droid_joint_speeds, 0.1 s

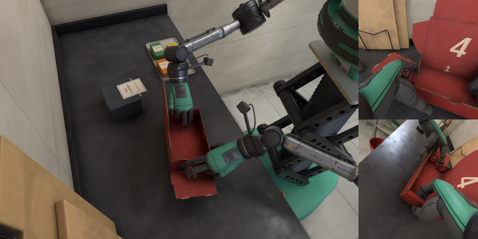R joints 50 11 -43 66 66 -75 -61, 530 14 19, 2 1 -100, -1 100 1, 6, tips 15 35 123, 23 56 124, 6 56 123, -10 43 53, -22 42 50. L joints 9 47 -31 117 -3 -50 100, 513 186 45, 42 -44 -79, -83 -54 -13, 96, tips 15 12 123, 24 -106 124, 7 -106 125, -10 -40 66, -21 -39 60. Torso joints 248. Base. Camera 631 571 743, -9 -61 -79, -99 15 0

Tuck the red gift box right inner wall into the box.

[0.12, -0.07, -0.15, -0.05, -0.20, -0.08, 0.26, 1.00, 0.000, 0.000, 0.000, 0.000, 0.000, 0.000, 0.000, 0.000, 0.000, 0.000, 0.000, 0.000, 0.000, 0.000, 0.000, 0.00, 0.00, 0.00, 0.00, 0.01, 0.00, 0.00, 0.00, 0.000, 0.000, 0.000, 0.000, 0.000, 0.000, 0.000, 0.000, 0.000, 0.000, 0.000, 0.000, 0.000, 0.000, 0.000, -0.001, 0.000, 0.000, 0.00]
